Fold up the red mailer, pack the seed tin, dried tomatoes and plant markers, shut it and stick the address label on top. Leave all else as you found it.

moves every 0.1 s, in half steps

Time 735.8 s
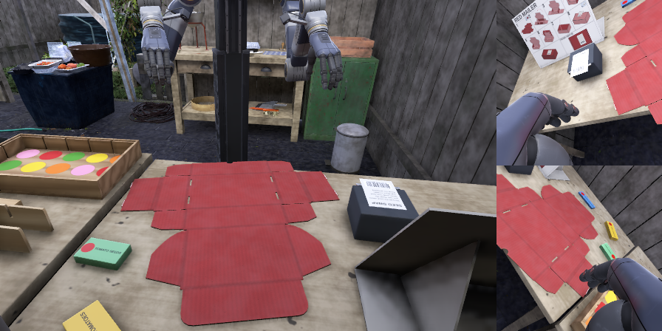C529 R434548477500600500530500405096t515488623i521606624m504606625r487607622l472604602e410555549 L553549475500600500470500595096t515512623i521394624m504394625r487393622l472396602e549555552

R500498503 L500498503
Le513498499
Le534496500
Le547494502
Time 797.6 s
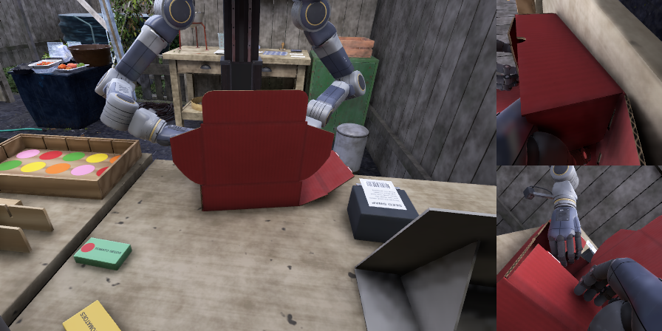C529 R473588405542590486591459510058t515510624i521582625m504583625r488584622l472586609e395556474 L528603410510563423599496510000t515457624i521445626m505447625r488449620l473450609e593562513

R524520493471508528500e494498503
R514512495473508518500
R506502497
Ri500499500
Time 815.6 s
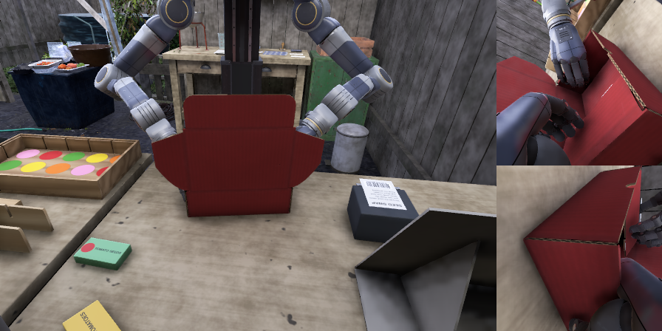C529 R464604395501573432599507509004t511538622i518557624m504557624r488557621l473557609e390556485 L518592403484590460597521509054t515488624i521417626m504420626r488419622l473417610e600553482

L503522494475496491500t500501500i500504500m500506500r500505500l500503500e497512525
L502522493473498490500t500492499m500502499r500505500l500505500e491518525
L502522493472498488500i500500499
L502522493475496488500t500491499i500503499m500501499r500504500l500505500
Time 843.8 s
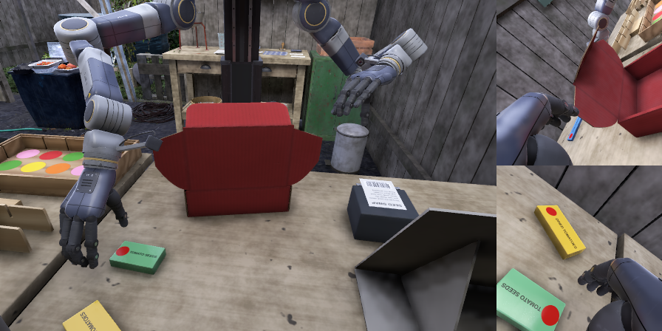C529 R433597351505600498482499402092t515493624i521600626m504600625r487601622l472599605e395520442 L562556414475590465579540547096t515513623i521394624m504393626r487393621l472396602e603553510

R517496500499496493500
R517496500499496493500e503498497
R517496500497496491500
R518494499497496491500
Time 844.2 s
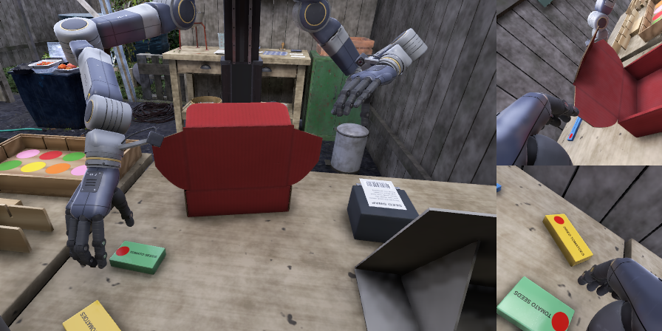C529 R437597351511599497485499401092t515493624i521600626m504600625r487601622l472599605e395520442 L562556414475590465579540547096t515513623i521394624m504393626r487393621l472396602e603553510

R518496499497496494500
R518496499497494494500
R518496502497494491500
R517496500497496491500
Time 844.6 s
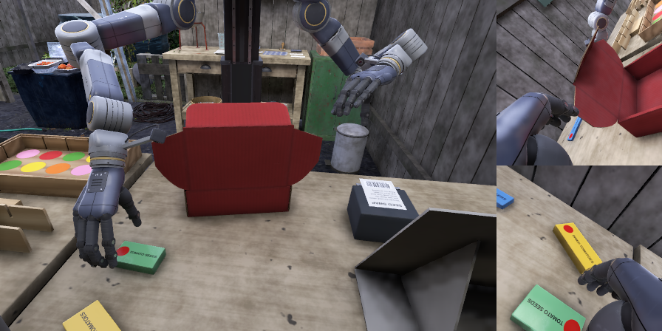C529 R441596350516599496489498401092t515493624i521600626m504600625r487601622l472599605e395522442 L562556414475590465579540547096t515513623i521394624m504393626r487393621l472396602e603553510

R517496500497496491500
R517496500499496493500
R517496500499496493500
R518496499499494493500
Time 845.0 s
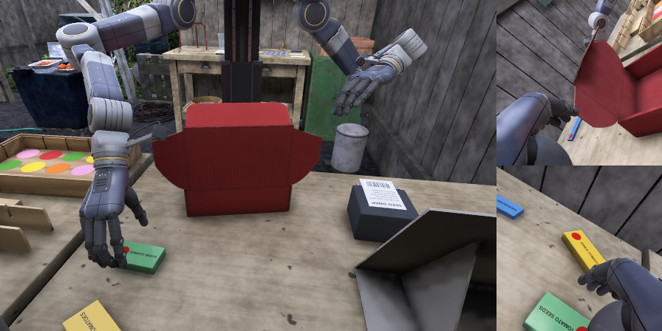C529 R445595350522597496492497400092t515493624i521600626m504600625r487601622l472599605e395523442 L562556414475590465579540547096t515513623i521394624m504393626r487393621l472396602e603553510

R511496500497496494500
hold
hold
R500518503t500504500i500498500m500497500r500498500l500497501e507504496
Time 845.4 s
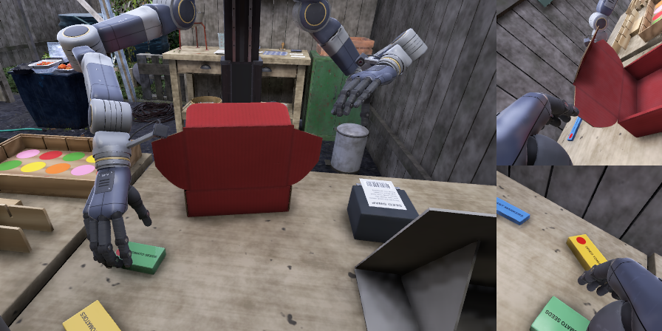C529 R447595349524597495494496400092t515493624i521600626m504600625r487601622l472599605e395524443 L562556414475590465579540547096t515513623i521394624m504393626r487393621l472396602e603553510

R500538503t500506500i500496500m500495500r500496500l500495502
R499540501t500506500m500495500l500495502
R497532503t500506500i500497499m500495500r500496500l500494502
R500522503t500506500i500497499m500495500r500496500l499495501
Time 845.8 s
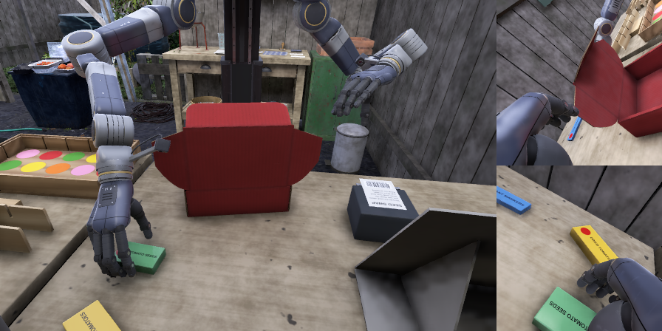C529 R447602349524597495494497400081t515499624i521596626m504595625r487597622l473590609e398528442 L562556414475590465579540547096t515513623i521394624m504393626r487393621l472396602e603553510

R500514503t500506500i500496500m500495500r500496500l499497500
R500506503t500506500i500494500m500495500r500496500l499500499
Rt500506500i500494500m500495500r500496500l499502498
Rt500505500i500495500m500495500r500496500l499503498
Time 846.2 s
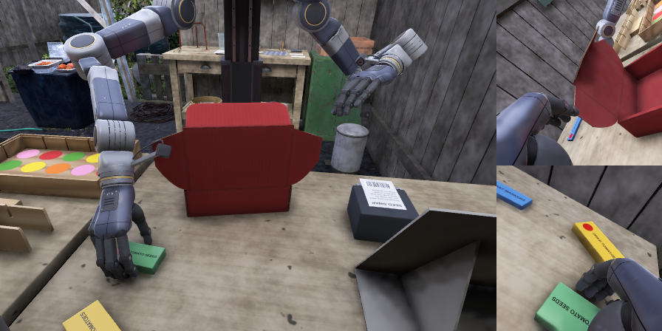C529 R447605350524597495494496400066t515507624i521589625m504588625r488592622l473584611e398529442 L562556414475590465579540547096t515513623i521394624m504393626r487393621l472396602e603553510

Rt500505500i500494500m500495500r500496500
Rt500505500i500494500m500495500r500496500l500497499
Ri500495500m500495500r500495500l500495500
Rt500504500i500495500m500495500r500495500l500494500
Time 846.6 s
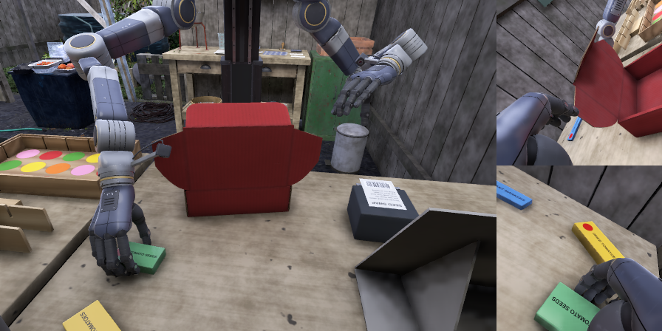C529 R447605350524597495494496400055t515513624i521583625m504583625r488587622l473583609e398529442 L562556414475590465579540547096t515513623i521394624m504393626r487393621l472396602e603553510

Rt500504500i500495500m500495500r500495500l500494500
Rt500499500i500499500m500495500r500495500l500494500
Ri500501500m500495500r500495500l500494500
Rt500502500i500499500m500501500r500492500l500499500
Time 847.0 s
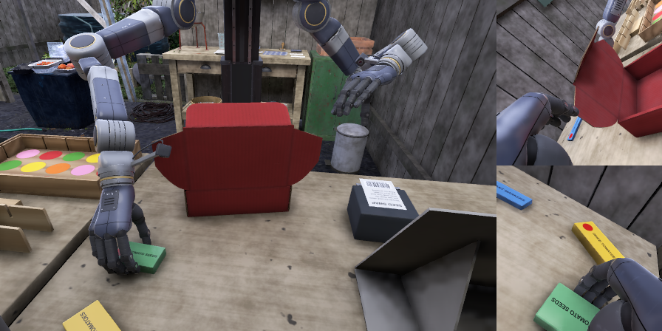C529 R447605350524597495494496400051t515513624i521580625m504578625r488581622l472575609e398529442 L562556414475590465579540547096t515513623i521394624m504393626r487393621l472396602e603553510

Rt500509500i500496500m500501500l500501500
Rt500513499i500494500m500500499
Rm500497500
R499496501t500511498i500493499m500496499r500498499
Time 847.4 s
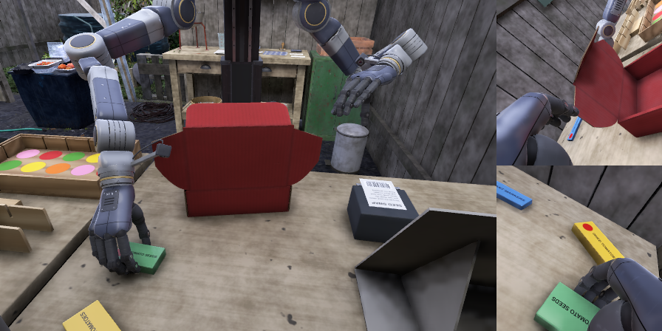C529 R447605350524597495494496400049t515515624i521580626m504578625r488576622l472575609e398529442 L562556414475590465579540547096t515513623i521394624m504393626r487393621l472396602e603553510

R493478501r500497499l500499500
R486460500m500496499
R482452501r500498500e483468500
R482450501r500499500e484468498
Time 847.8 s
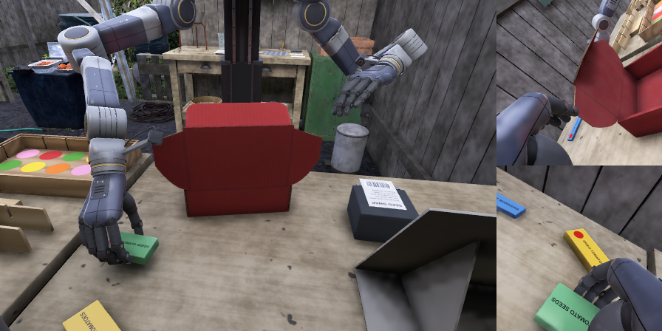C529 R444598349524597495494496400049t515515624i521579625m504577625r487575621l472575609e395525443 L562556414475590465579540547096t515513623i521394624m504393626r487393621l472396602e603553510

R484450501
R484456501
R490472501
hold
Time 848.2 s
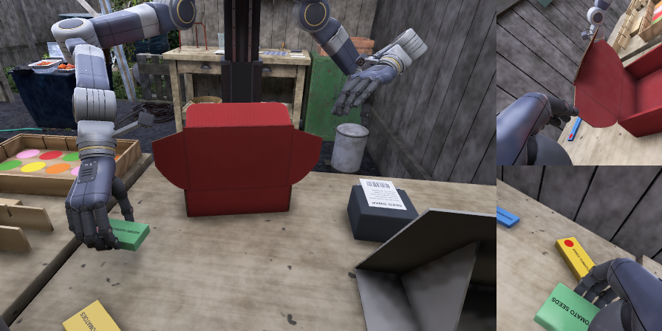C529 R441589349524597495494496400049t515515624i521579625m504577625r487575622l472575609e392520444 L562556414475590465579540547096t515513623i521394624m504393626r487393621l472396602e603553510

hold
hold
R477488542490492501500
R452478583480484500500e424496588
R448472598479482498500
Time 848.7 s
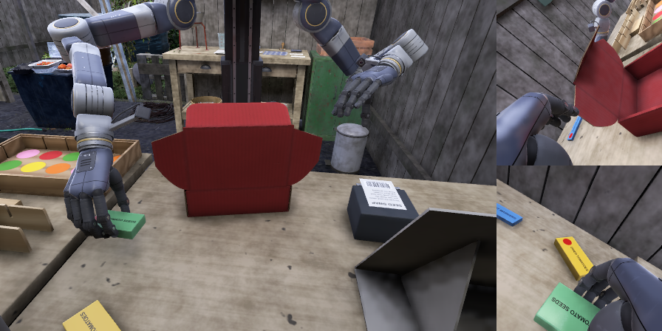C529 R436587357524596489499489401049t515515624i521579625m504577625r487575622l472575609e384520454 L562556414475590465579540547096t515513623i521394624m504393626r487393621l472396602e603553510

R458474600483482497500
R478478594492486497500
R497482589501492496500e468480570
R519484588513498493500e480476548
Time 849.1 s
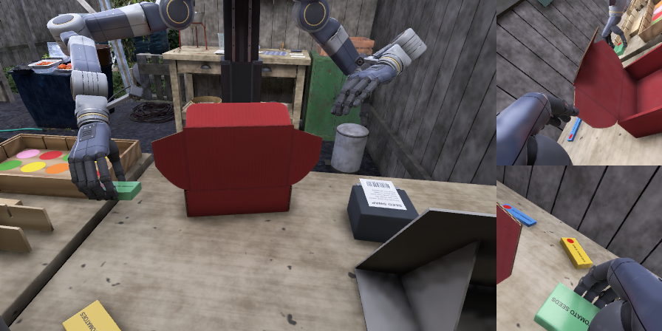C529 R430582377528595485509482402049t515515624i521579625m504577625r487575622l472574609e373518474 L561556414475590465579540547096t515513623i521394624m504393626r487393621l472396602e603553510

R534486587523502492500e487480532
R553490586531506492500e494486511
R565492581534508492500e502484487 L500498503
R574494570531506495500
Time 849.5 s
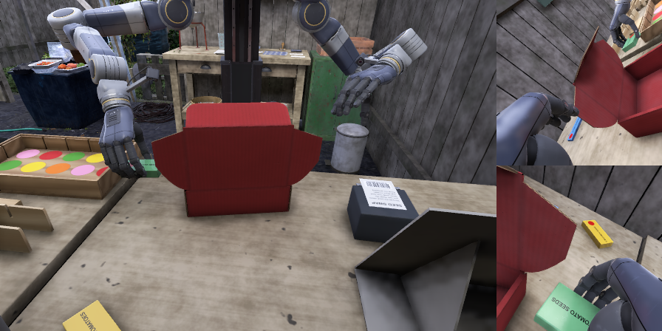C529 R441580396533594503504502400049t515515624i521579625m504577625r487575622l472574609e371515478 L562556414475590465579540547096t515513623i521394624m504393626r487393621l472396602e603553510

R581494560524504496500
R588496551513500499500
R594500542504496501500e526524444
R601500530496492504500
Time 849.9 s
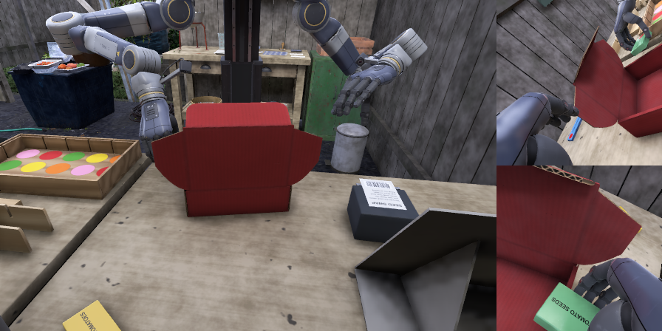C529 R460580408534593513503513401049t515515624i521579625m504577625r487575622l472574609e375519469 L562556414475590465579540547096t515513623i521394624m504393626r487393621l472396602e603553510

R607502521487488507500
R609504517483486508500
R606506514481486510500e575540419
R590516507484488507500e572534433
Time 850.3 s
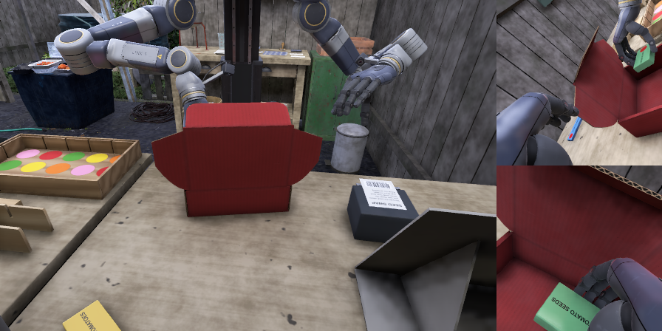C529 R483581411527596506512502401049t515515624i521579625m504577625r487575622l472574609e389528452 L562556414475590465579540547096t515513623i521394624m504393626r487393621l472396602e603553510

R569534499487492504500e560534456
R538554488491494503500
R516568479
R502572482
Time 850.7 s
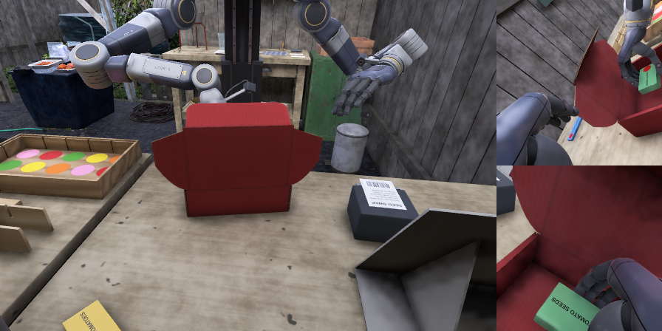C529 R494592408524597501517496402049t515515624i521579625m504577625r487575622l472574609e398536446 L562556414475590465579540547096t515513623i521394624m504393626r487393621l472396602e603553510

R499564493e510528510
R499548499e507520507
R499532501e506514506
R499516501
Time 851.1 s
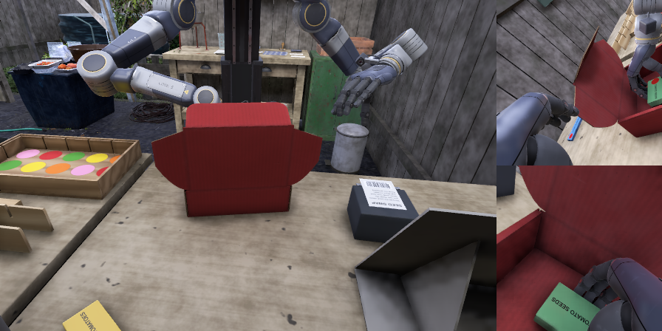C529 R494603407525597501517496402049t515515624i521579625m504577625r487575622l472574609e400541448 L562556414475590465579540547096t515513623i521394624m504393626r487393621l472396602e603553510

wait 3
Rt500506500i500497500m500499500
Rt501500500i500499500m500499500r500499500
Rt500498500i500502500m500502500r500502500l500502500
Rt500498500i500503500m500503500r500503500l500503500
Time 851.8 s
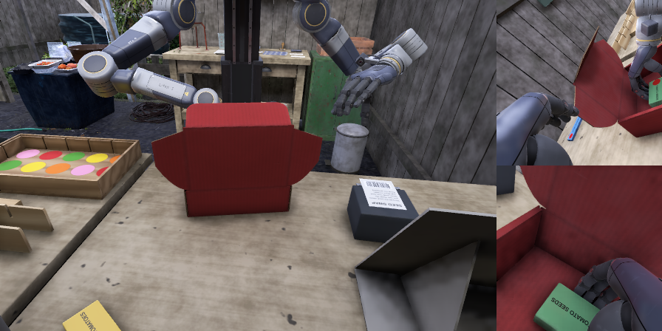C529 R494604407525597501517496402051t516513624i521580625m504578625r487575622l472575609e400541448 L562556414475590465579540547096t515513623i521394624m504393626r487393621l472396602e603553510

Rt500497500i500504500m500505500r500505500l500505500
Rt500493500i500508500m500508500r500512500l500511500
Rt500492500i500507500m500509500r500513500l500515499
Ri500505500m500507500
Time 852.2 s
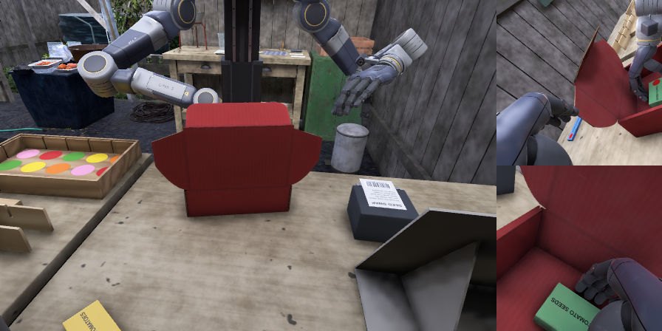C529 R494604407525597501517496402067t515506624i521588625m504587625r487589622l472590609e400541448 L562556414475590465579540547096t515513623i521394624m504393626r487393621l472396602e603553510

Ri500502500r500504500
hold
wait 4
R499480501
R499446504
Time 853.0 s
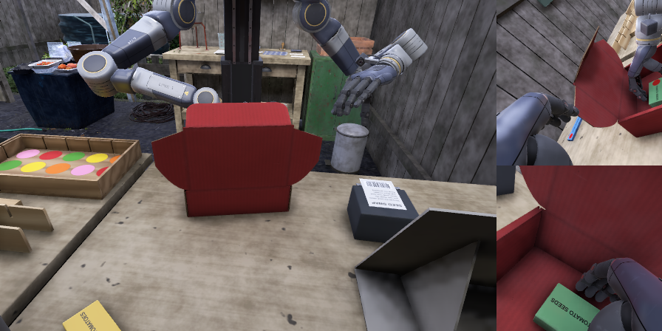C529 R494603407525597501517496402071t515504624i521589625m504590625r487591622l472592608e400541448 L562556414475590465579540547096t515513623i521394624m504393626r487393621l472396602e603553510

R498422510e490464484
R497418520e490462484
R493420527e487464490
R484422529e483464497
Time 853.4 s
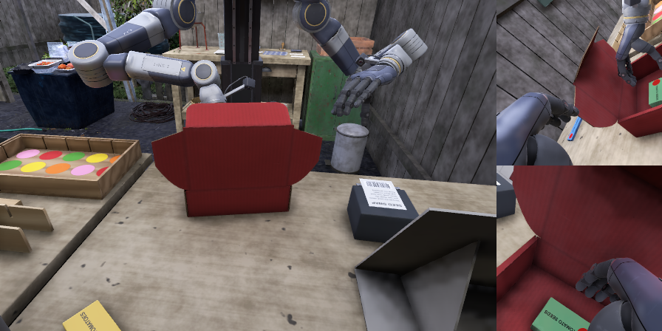C529 R493585410525597500517496402071t515504624i521590625m504590625r487591622l472592608e397533446 L562556414475590465579540547096t515513623i521394624m504393626r487393621l472396602e603553510

R476424529e476462504
R466428525e467458512
R470446518
R484474510
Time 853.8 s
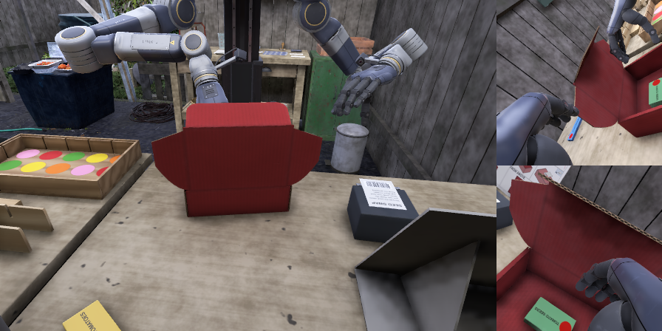C529 R487570415525597500517496402071t515504624i521590625m504590625r487591622l472592608e391525448 L562556414475590465579540547096t515513623i521394624m504393626r487393621l472396602e603553510

hold
hold
hold
hold
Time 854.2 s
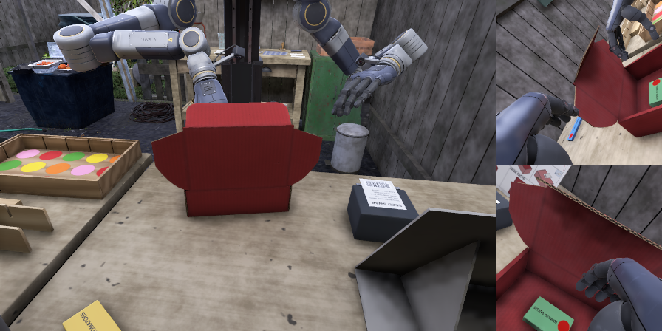C529 R486570415525597501517496402071t515504624i521590625m504590625r487591622l472592608e390524448 L562556414475590465579540547096t515513623i521394624m504393626r487393621l472396602e603553510

R457498508500502500500t500492500i500508500m500508500r500507500l500506498
R416494512500504500500t500487499i500511500m500514500r500513500l500510495e431476578
R401492516500504500500e424464599
R402494514500504500500e434460607
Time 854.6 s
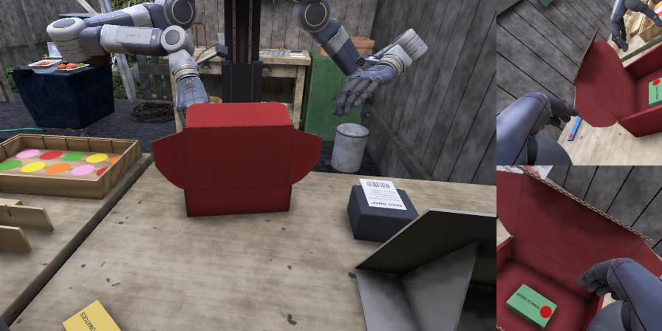C529 R475569417524597500515496401090t515495624i521599625m504600625r487600622l472598606e378520462 L562556414475590465579540547096t515513623i521394624m504393626r487393621l472396602e603553510

R405496509i500503500
R407498504500502500500
R408498497t500499501
R411500492e483434578
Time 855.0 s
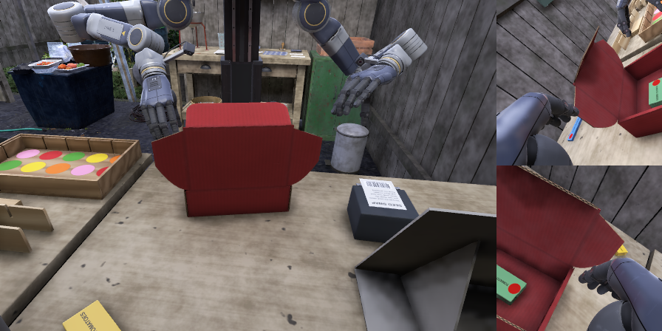C529 R454568418525597499513496401096t515491623i521603625m504603625r487603622l473599605e369510486 L562556414475590465579540547096t515513623i521394624m504393626r487393621l472396602e603553510

R413502485
R413506479
R414508472501498501500
R414508464500496500500
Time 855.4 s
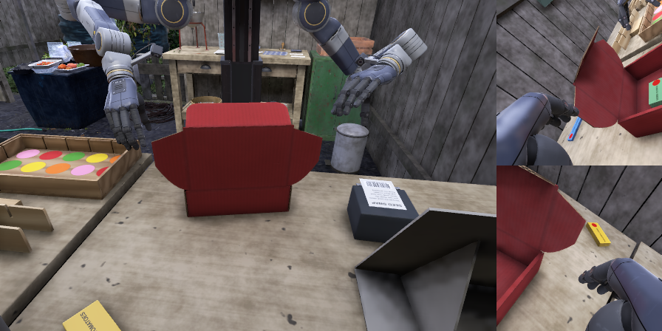C529 R432570413524597500514497401096t515490624i521603625m504603625r487603622l473599605e368496496 L562556414475590465579540547096t515513623i521394624m504393626r487393621l472396602e603553510

R416508456500496500500
R424510457500496500500
R456506475
hold
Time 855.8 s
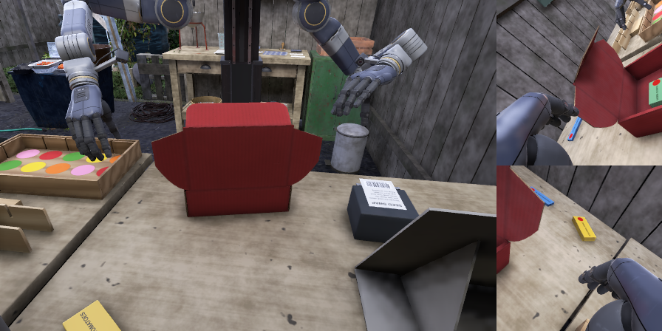C529 R417572404525597501516497401096t515490624i521603625m504603625r487603622l473599605e368497496 L561556414475590465579540547096t515513623i521394624m504393626r487393621l472396602e603553510

R500498503
hold
hold
B506504495
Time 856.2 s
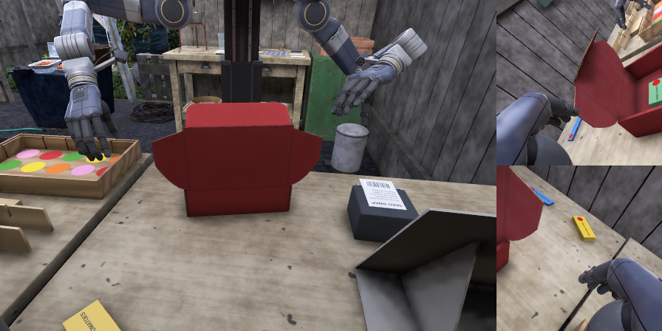C529 R417572404525597501516497401096t515490624i521603625m504603625r487603622l473599605e368497496 L562556414475590465579540547096t515513623i521394624m504393626r487393621l472396602e603553510

B517511487
B529518478
B538524471
B546528465
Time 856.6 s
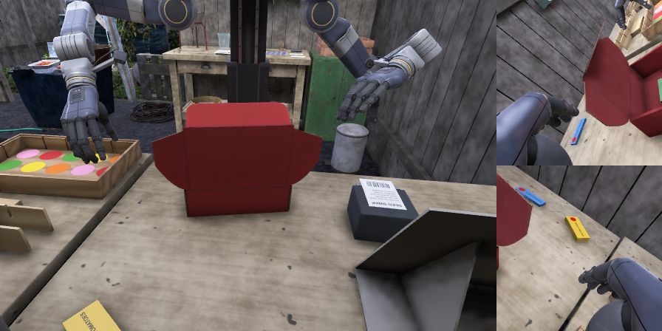C529 R417571400525597499511496401096t515490624i521603625m504603625r487603622l473599605e374497493 L562555403473590466581540543096t515513623i521394624m504393626r487393621l472396602e610553493

B550530462
B551531461
B549530462
B545527465
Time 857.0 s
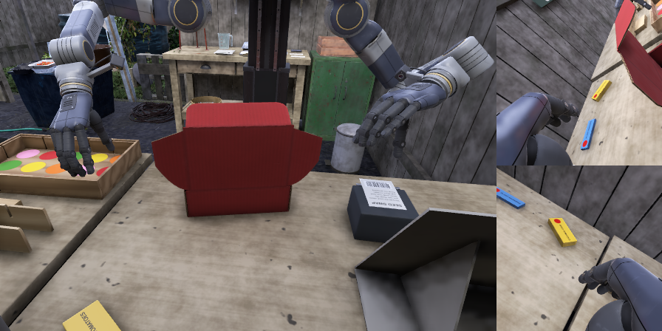C529 R418572387524597497500497400096t515490624i521603625m504603625r487603622l473599605e386497485 L562556373469590470585540533096t515513623i521394624m504393626r487393621l472396602e620553457

B537522470
B528517478
B516511487
hold
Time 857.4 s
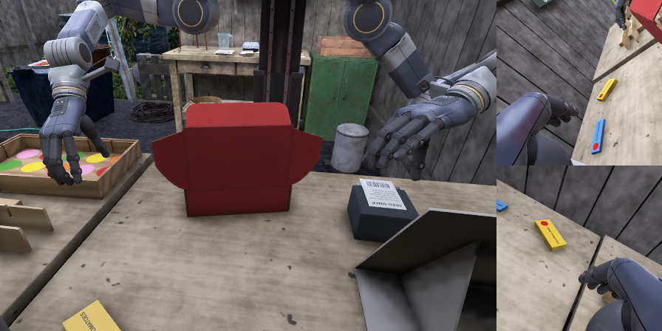C529 R417572379524597495491497400096t515490624i521603625m504603625r487603622l473599605e392497481 L560556352467590473588540526096t515513623i521394624m504393626r487393621l472396602e624553436

hold
hold
hold
hold
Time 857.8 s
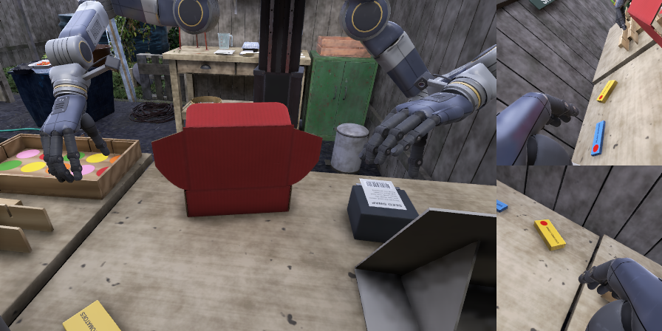C529 R417571380524597494491496400096t515490624i521603625m504603625r487603622l473599605e392497481 L559555354467590472588540526096t515513623i521394624m504393626r487393621l472396602e624553437

hold
hold
hold
hold
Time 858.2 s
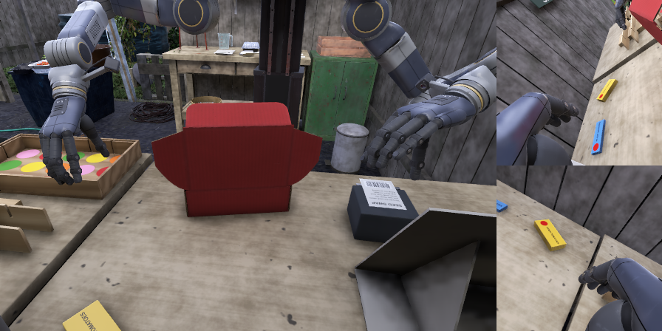C529 R417572379524597495492497400096t515490624i521603625m504603625r487603622l473599605e392497481 L560556353467590472588540526096t515513623i521394624m504393626r487393621l472396602e624553436

hold
R515510463503510503500
R531520425504518507500e484496398
R539524409504522507500e489536391
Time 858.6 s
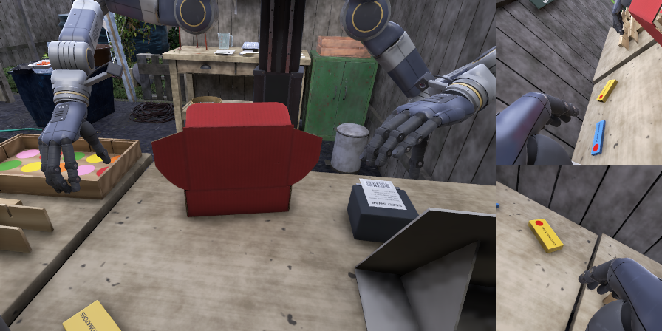C529 R419573374522597495487498401096t515490624i521603625m504603625r487603622l473599605e390496469 L560555354467590472588540526096t515513623i521394624m504393626r487393621l472396602e624553436

R539524409503526509500
R538522410504526510500
R538520410504524510500
R538524410503524509500e533536382
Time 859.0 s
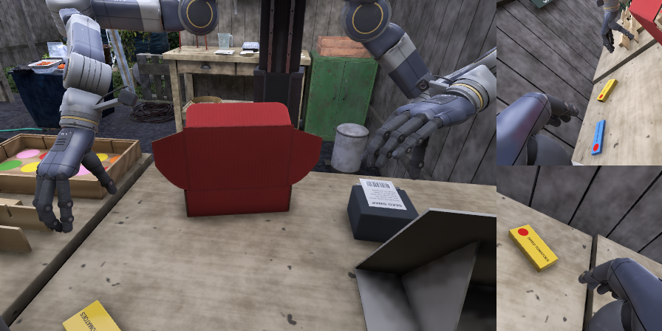C529 R427579354515599495469500405096t515490624i521603625m504603625r487603622l473599605e392506445 L560556353467590472588540526096t515513623i521394624m504393626r487393621l472396602e624553436

R538524410503524509500e545524380
R538524410503524509500
R538524410506524509500
R538524410506524509500
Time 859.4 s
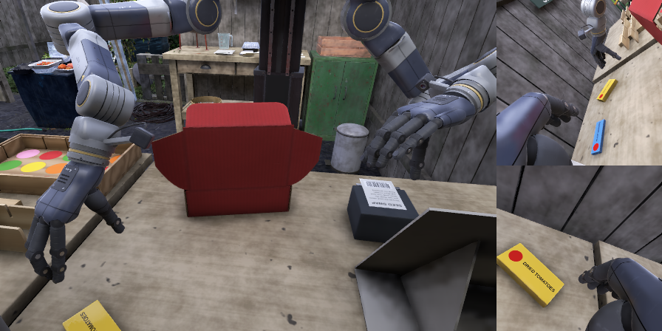C529 R435585333508600496453501412096t515490624i521603625m504603625r487603622l473599605e404512420 L560556353467590472588540526096t515513623i521394624m504393626r487393621l472396602e624553436

R538524410503524509500e593516398
R537524411503524509500
R534520414503522509500
R523514447503514506500
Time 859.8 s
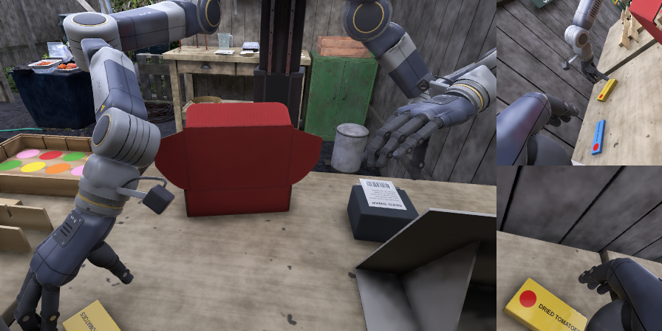C529 R444591311501600500436500423096t515490624i521603625m504603625r487603622l473599605e427516400 L560556353467590472588540526096t515513623i521394624m504393626r487393621l472396602e624553436

R509504483
R497498500
hold
R497500503t500504500i500499500m500497500r500498500l500497502
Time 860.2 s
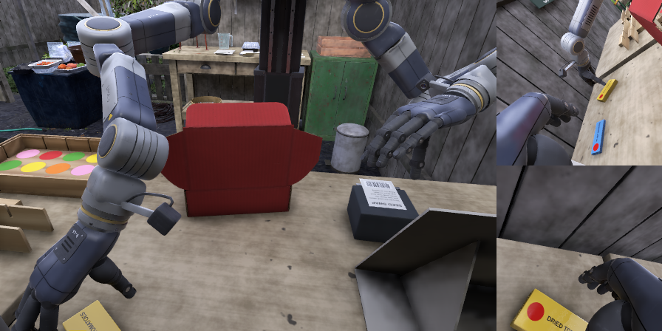C529 R446592309500600500434500425096t515490624i521603625m504603625r487604622l473599605e431517398 L560556353467590472588540526096t515513623i521394624m504393626r487393621l472396602e624553436

R499518501t500507500i500496500m500495500r500496500l500495503
R499540504i500496500m500495500r500496500
R497550506t500506500i500495500m500495500r500496500l500496502
R497548506t499507500i500495500m500495500r500496500l500495502
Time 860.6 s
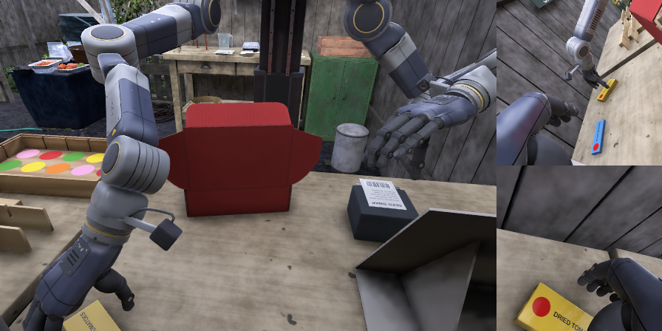C529 R445599309500600500434500425085t516498624i521598625m504598625r487599622l473593608e433522398 L560556353467590472588540526096t515513623i521394624m504393626r487393621l472396602e624553436

R499536504t499507500i500495500m500495500r500496500l500495501
R500522503t500507500i500496500m500495500r500496500e514508497
R499510501t500506500i500496500m500495500r500496500l500495500
Rt500506500i500495500m500495500r500495500l499495500
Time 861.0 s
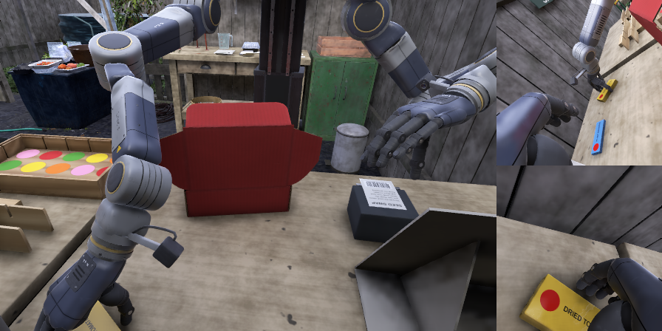C529 R445605309500600500434500425071t515506624i521592625m504592625r487594622l473587609e435524398 L560556353467590472588540526096t515513623i521394624m504393626r487393621l472396602e623553437

Rt500506500i500495500m500495500r500495500l499495500
R500498503t500505500i500495500m500495500r500495500l500495500
Rt500505500i500495500m500495500r500495500l500495500
Rt500504500i500495500m500495500r500495500l500495500
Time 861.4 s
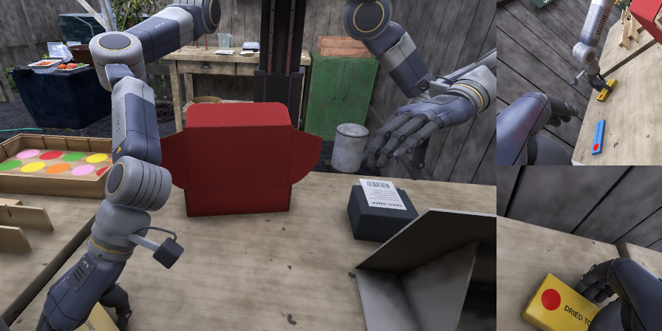C529 R445605309500600500434500425058t515512624i521585625m504585625r488588622l473580609e435524398 L560556353467590472588540526096t515513623i521394624m504393626r487393621l472396602e623553437

Rt500504500i500495500m500495500r500495500l500495500
Rt500503500i500495500m500495500r500495500l500495500
Rt500504500i500495500m500495500r500495500l500495500
Rt500501500i500499500m500501500r500493500l500503500
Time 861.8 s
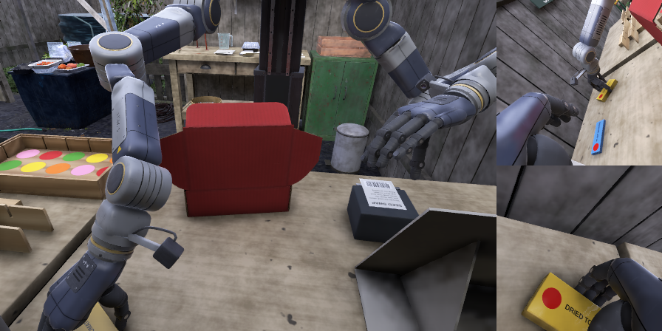C529 R445605309500600500434500425051t515514624i521581626m504580625r488582622l472573609e435524398 L560556353467590472588540526096t515513623i521394624m504393626r487393621l472396602e623553437

Rt500506500i500498500m500500499l500505500
Rt500508500r500497500
Rt500509499i500497500m500498500r500499500l500501500
Rm500498500
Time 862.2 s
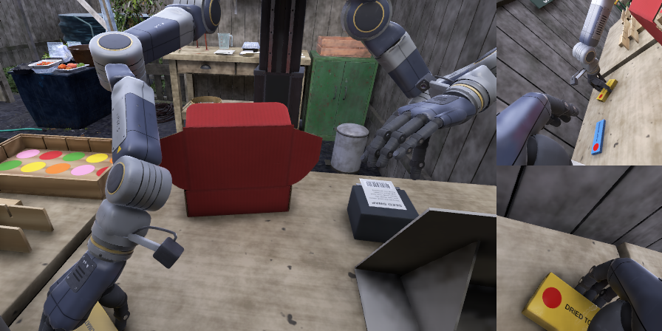C529 R445605309500600500434500425050t515516625i521581626m504581625r487579622l472578609e435524398 L560556353467590472588540526096t515513623i521394624m504393626r487393621l472396602e623553437

R500498503t500507499 L497500500t500497501i500502501m500503500r500503500l500502501
R497478506i500496499 L473510484504488501500t500489502i500510501m500511500r500511500l501508504
R494452511 L442524464507476504500t500493502i500503501m500502500r500506500l500503502
R488442525500496500500 L426532452510468504500t500498500i500501500m500500499r500501500l500498499
